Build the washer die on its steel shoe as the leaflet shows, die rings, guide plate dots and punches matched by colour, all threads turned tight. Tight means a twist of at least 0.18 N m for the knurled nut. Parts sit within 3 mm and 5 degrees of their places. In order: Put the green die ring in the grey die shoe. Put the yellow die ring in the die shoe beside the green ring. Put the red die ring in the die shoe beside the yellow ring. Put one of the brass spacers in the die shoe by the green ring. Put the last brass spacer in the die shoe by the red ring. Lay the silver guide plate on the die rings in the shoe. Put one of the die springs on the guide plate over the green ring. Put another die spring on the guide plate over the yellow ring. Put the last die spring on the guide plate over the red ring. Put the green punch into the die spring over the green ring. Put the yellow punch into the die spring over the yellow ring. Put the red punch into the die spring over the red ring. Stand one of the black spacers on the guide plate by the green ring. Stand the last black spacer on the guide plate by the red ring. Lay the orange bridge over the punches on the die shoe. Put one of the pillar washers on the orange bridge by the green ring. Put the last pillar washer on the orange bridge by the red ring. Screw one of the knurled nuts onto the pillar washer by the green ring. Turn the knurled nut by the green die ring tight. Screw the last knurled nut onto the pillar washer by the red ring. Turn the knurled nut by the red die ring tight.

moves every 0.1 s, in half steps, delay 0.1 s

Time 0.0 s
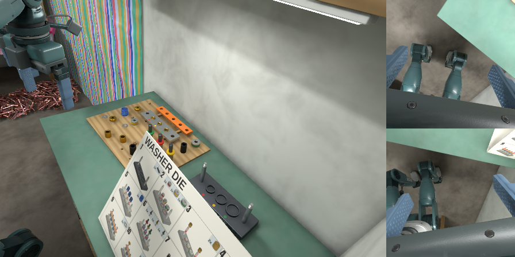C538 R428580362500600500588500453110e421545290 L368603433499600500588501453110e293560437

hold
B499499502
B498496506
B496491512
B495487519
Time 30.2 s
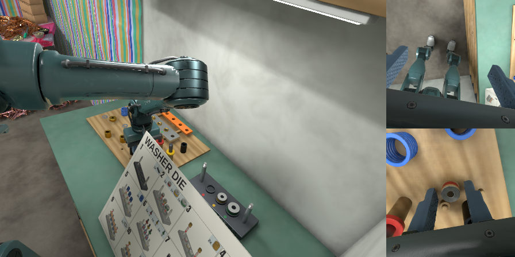C538 R472657397499600500415499448037e503553348 L352554405499600500596501526110e295512357

R500500500501500497477
hold
R500500500500500500500
hold
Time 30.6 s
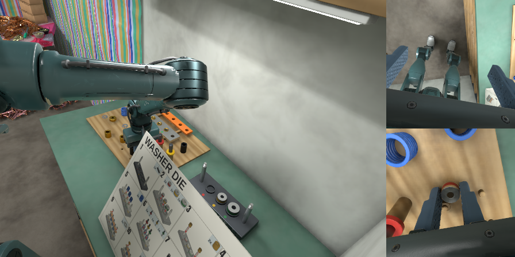C538 R472657397501600500415501448023e503554348 L352554405499600500596501526110e295512357

hold
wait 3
R502474499
R508446494
R525428481500498500500
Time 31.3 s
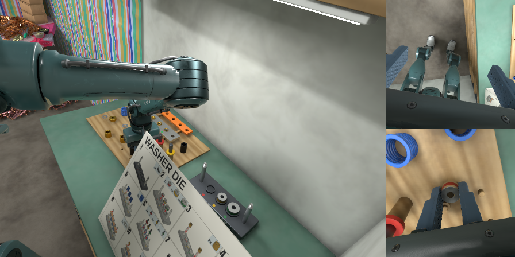C538 R472655397500600500415500448023e503552348 L352555405499600500596501526110e295512357

R542424465498494501500
R556434453498494501500
R566448444500494500500
R571462438500494500500
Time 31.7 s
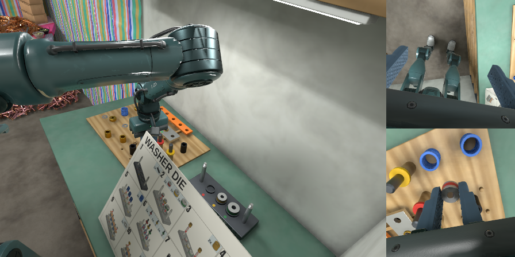C538 R481640391500600500416500446023e505535340 L352554405499600500596501526110e295512357

R574472434500494500500e491434452
R577482435500494500500
R580490438498494501500
R585496443498492501500
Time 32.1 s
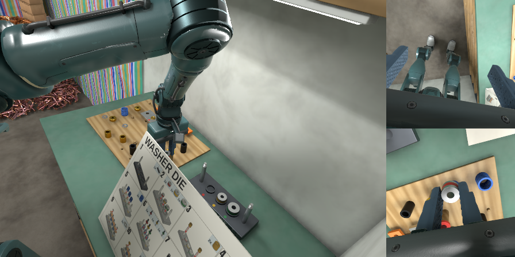C538 R497633377500600501419500442023e503520330 L352554405500600500596501526110e295512357

R590500451500492500500
R596500466499494498500
R597504479499494498500
R588528492500492500500
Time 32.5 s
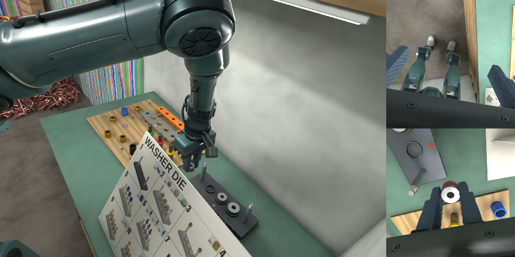C538 R516633367500600500421500438023e503518323 L352554405500600500596501526110e295512357

R572552502500492500500
R546562507
R521558504
R507534501499498498500
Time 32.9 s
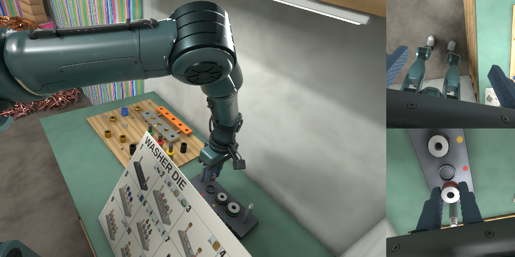C538 R532642366499600500424499435023e506529327 L352554405499600500596501526110e295512357

hold
R500500500
R498500501
R498504501
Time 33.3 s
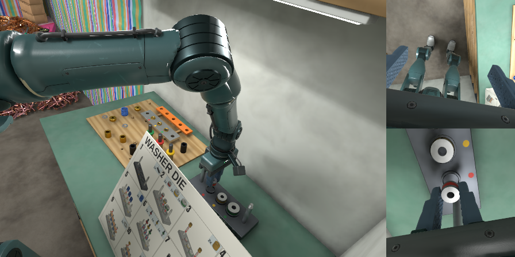C538 R533647366500600500425500434023e506532329 L352554405499600500596501526110e295512357

R498514501
R500526500
R500528500
R500524500
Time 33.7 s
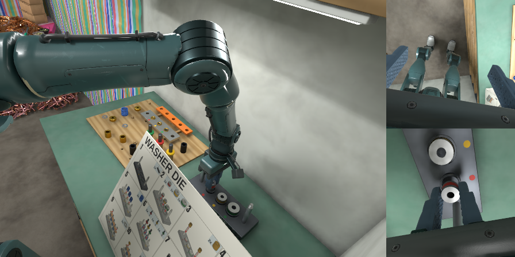C538 R533650366500600500425500434023e506534331 L352554405499600500596501526110e295512357

R500518500
R500516500
hold
R500502500
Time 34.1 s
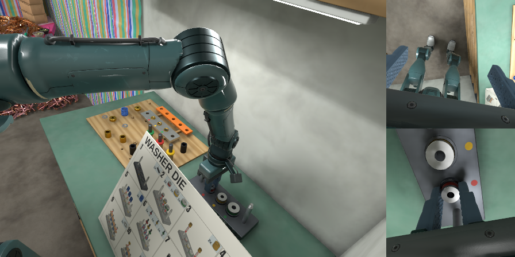C538 R533654366500600500425500434023e506537333 L352554405499600500596501526110e295512357

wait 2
R499500498500500500511
hold
R500500500
hold
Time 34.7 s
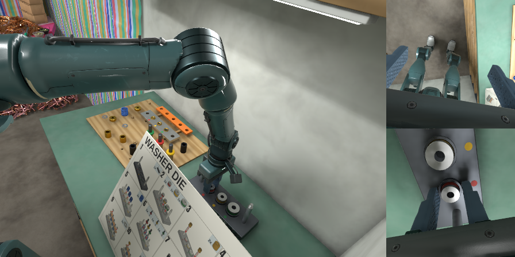C538 R533654366500600500425500434031e506537333 L352554405499600500596501526110e295512357

R497484503
R491454510e499472472
R477432527
R457428548
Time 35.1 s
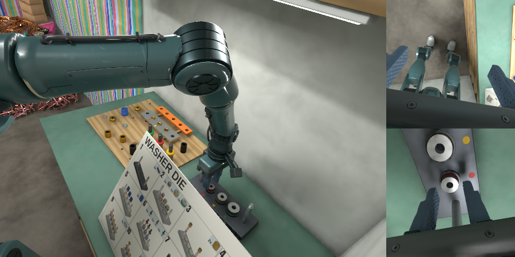C538 R531648368500600500425500434034e506534331 L352555405499600499596501526110e295512357

R442440563500500500504
R432454572
R425468575
R420478573
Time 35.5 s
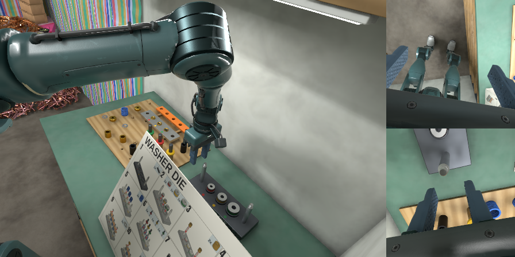C538 R518636382501600500425500434038e505528329 L352554405499600500596501526110e295512357

R415488570
R411494567
R409500562
R407500558
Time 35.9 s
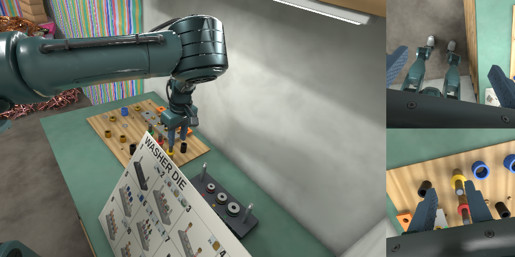C538 R499633397500600500425500434038e505533336 L352554405499600500596501526110e295512357

R404502555
R400504551
R400510546
R398516541
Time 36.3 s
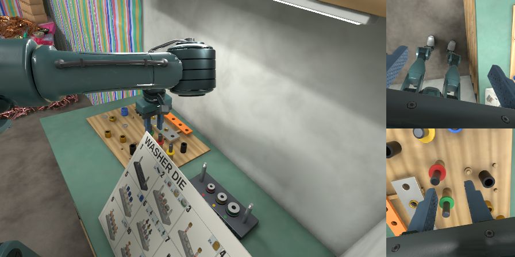C538 R478634408500600500425500434038e504544345 L352554405499600500596501526110e295512357

R398524536e473562555
R400534531
R415544525
R441554514
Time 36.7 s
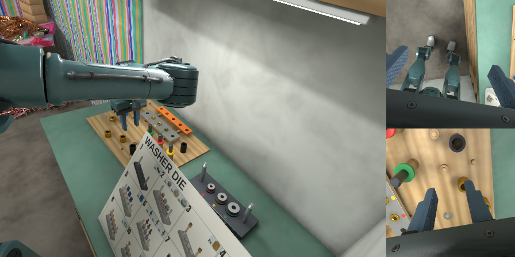C538 R456640416500600500425500434038e498558357 L352554405499600500596501526110e295512357

R468544507
R486520504
hold
R500498500
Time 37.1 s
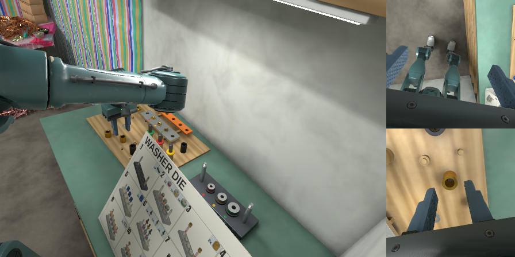C538 R450647417500600500425500434038e493566362 L352554405499600500596501526110e295512357

hold
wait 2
R502500499
hold
hold
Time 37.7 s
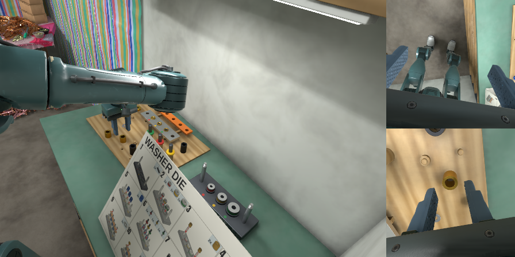C538 R450647417500600500425500434038e494566362 L352554405499600500596501526110e295512357

hold
R502522499
R502542499
R500546500
R500536500
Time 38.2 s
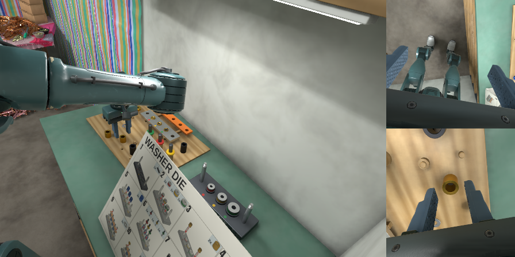C538 R450652417500600500425500434038e493568362 L352554405499600500596501526110e295512357

R500520500
hold
hold
R500500500500500500476
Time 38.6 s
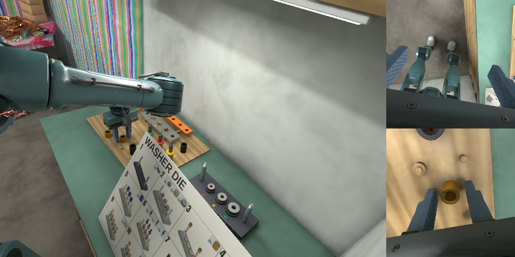C538 R450656417500600500425500434038e491570363 L352554405499600500596501526110e295512357

hold
hold
hold
hold
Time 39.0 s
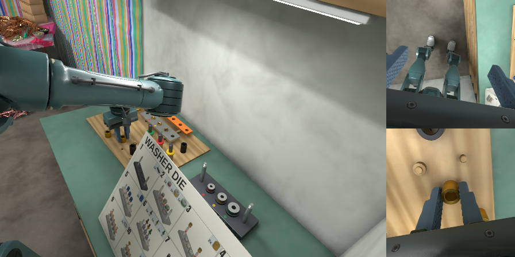C538 R450656417500600500425500434023e491570363 L352554405499600500596501526110e295512357

hold
R502472499
R505442496
R516418487
R531408476
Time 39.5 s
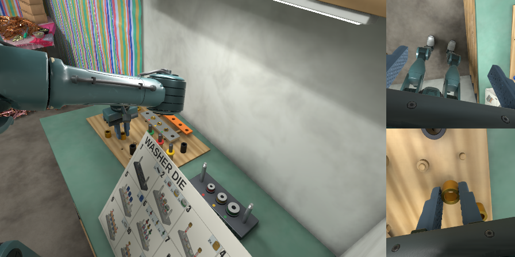C538 R451651417500600500425500434022e493567362 L352555405499600500596501526110e295512357

R550412464
R563426454
R575442445
R581456440
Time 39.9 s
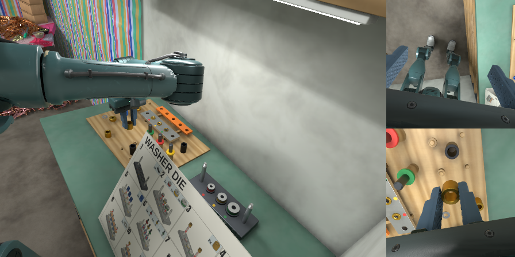C538 R459634411500600500425500434022e502552351 L352555405500600499596501526110e295512357

R586472436
R588486435
R590496434
R590498434e496440439
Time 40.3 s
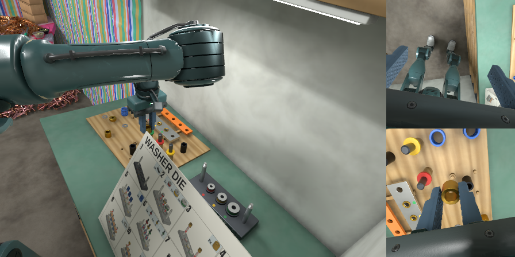C538 R479625396500600500425500434022e505534336 L352554405500600499596501526110e295512357

R590500434e494452444
R590500434e492460449
R590500434
R590500434
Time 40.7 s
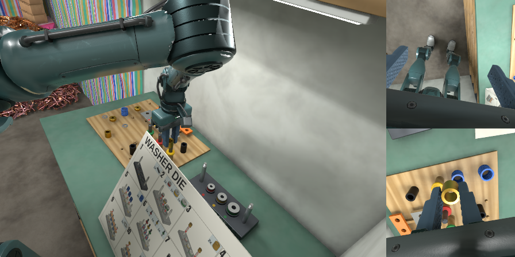C538 R499625382500600500425500434022e504522324 L352554405500600500596501526110e295512357

R590500434
R589500433
R589500433
R590500434e499512461
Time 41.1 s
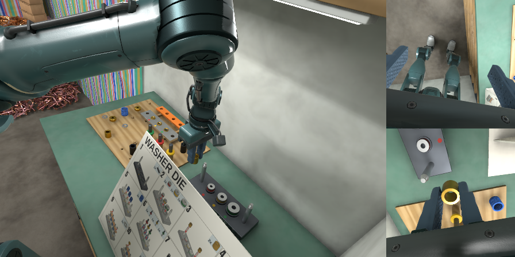C538 R516625369500600500425500434022e502518315 L352554405500600500596501526110e295512357

R590500434
R590500434
R589498433
R586500436
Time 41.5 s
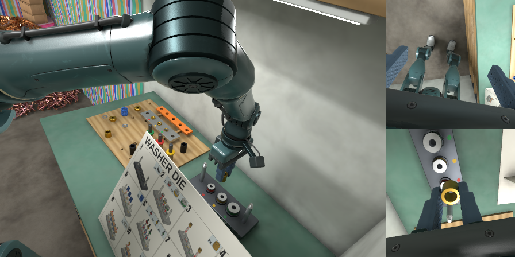C538 R538625353500600500425500434022e502522308 L352554405500600500596501526110e295512357

R576500444
R559500456
R533500475
hold
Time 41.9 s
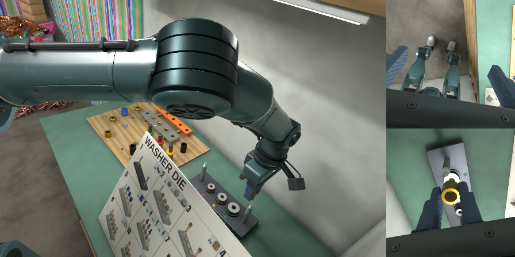C538 R555625341500600500425500434022e504528305 L352554405500600500596501526110e295512357

hold
hold
hold
hold
R501516502
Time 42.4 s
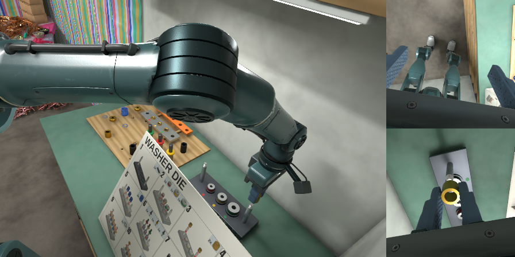C538 R556625340500600500425500434022e504528305 L352554405499600500596501526110e295512357

R503532501
R503534501
R502526499
R500522500
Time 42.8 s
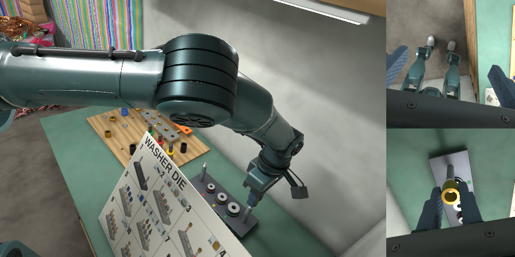C538 R556630340500600500425500434022e505532307 L352554405499600500596501526110e295512357

R500522500
R500526500
R500530500
R500542500
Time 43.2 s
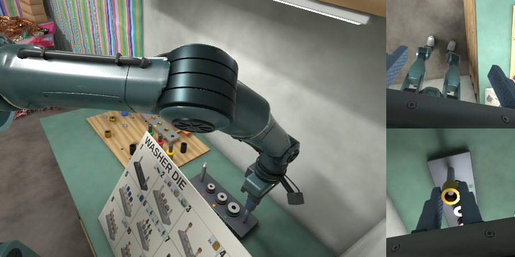C538 R556636340500600500425500434022e506535308 L352554405500600500596501526110e295512357

R500552500
R500558500500500500500e506544515
R500554500
R500544500
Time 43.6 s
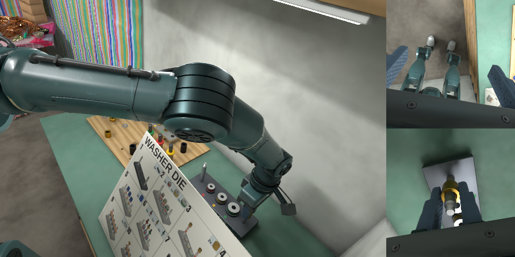C538 R556646340500600500425500434022e507542312 L352554405500600500596501526110e295512357

R500530500
R500516500
hold
hold
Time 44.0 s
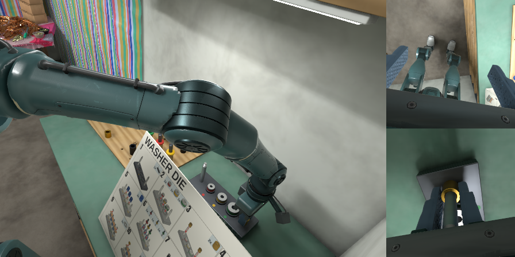C538 R556653340500600500425500434022e507548314 L352554405499600500596501526110e295512357

hold
R498502501500500500511
hold
hold
R500500500
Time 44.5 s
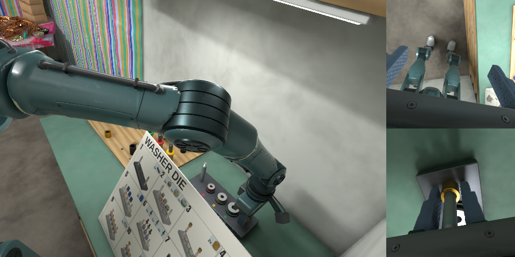C538 R556654340500600500425500434031e507548314 L352555405499600500596501526110e295512357

R498482501
R493454505
R482432518
R465424536
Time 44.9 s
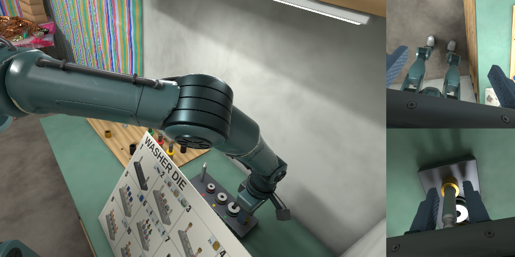C538 R556649341500600500425500434033e507544313 L352554405499600500596501526110e295512357

R451430553
R440442564e490448498
R432458570e493464503
R426470572
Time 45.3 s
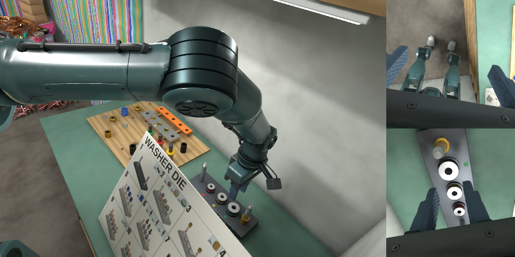C538 R546634351501600500425500434033e505530311 L352555405499600500596501526110e295512357

R423480571501500502504
R421490570
R418498569
R418500569
